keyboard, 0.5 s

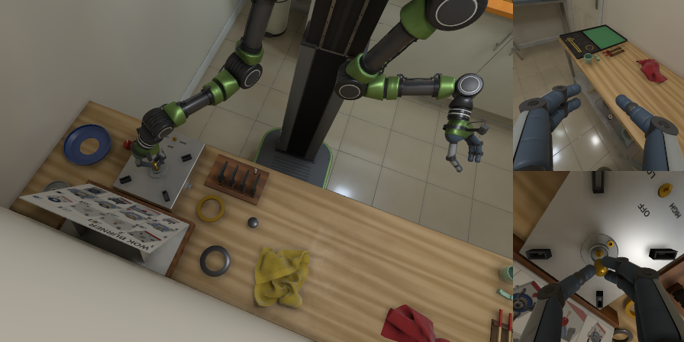R -338 1066 477, -3 100 -2, 88 4 47, 9, tips 0 -12 144, 12 13 146, -12 15 146. L 717 880 416, 42 57 -70, -86 0 -52, 50, tips 0 34 145, 12 -33 147, -12 -33 147. Base. Camera 1190, 4 92 39, 100 -4 0

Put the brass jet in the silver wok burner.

R> a2 f7 w1 x9 middle 0 0 -1
